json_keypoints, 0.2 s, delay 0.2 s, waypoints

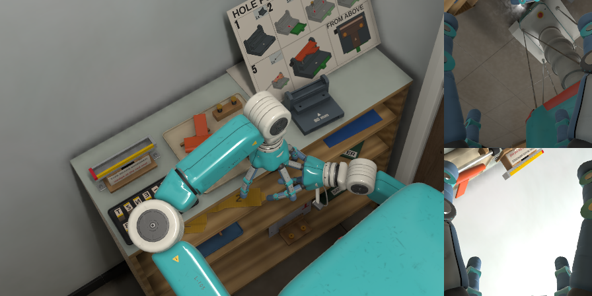R 439 -96 123, 79 59 -19, 4 26 97, 126, tips 0 -73 123, 72 0 123, 0 72 123, -72 0 123. L 356 -7 307, 0 0 -100, 0 -100 0, 126, tips 0 73 123, 73 0 123, 0 -73 123, -73 0 123. Base. Camera -160 419 1415, 48 -29 -83, -63 -77 -9
{"right": {"points": [344.5, -166.9, 145.4, 436.0, -115.2, 52.1, 442.0, -77.8, 193.2], "thumb": [0.0, -72.6, 123.2], "index": [72.4, 0.0, 123.3], "middle": [0.0, 72.4, 123.3], "ring": [-72.4, 0.0, 123.3]}, "left": {"points": [356.2, -7.4, 427.1, 356.0, -80.3, 307.1, 355.9, 65.8, 307.2], "thumb": [0.0, 72.7, 123.1], "index": [72.8, 0.0, 123.1], "middle": [0.0, -72.8, 123.1], "ring": [-72.8, 0.0, 123.1]}, "base": [0.0, 0.0, 0.000]}

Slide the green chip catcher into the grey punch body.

{"right": {"points": [343.4, -167.1, 146.3, 434.6, -114.6, 53.1, 440.1, -77.2, 194.3], "index": [72.3, 0.0, 123.3], "ring": [-72.3, 0.0, 123.3]}, "left": {"points": [353.8, -6.3, 427.9, 353.8, -79.3, 307.9, 353.7, 66.8, 307.9]}, "base": [9.7, 1.9, -0.083]}
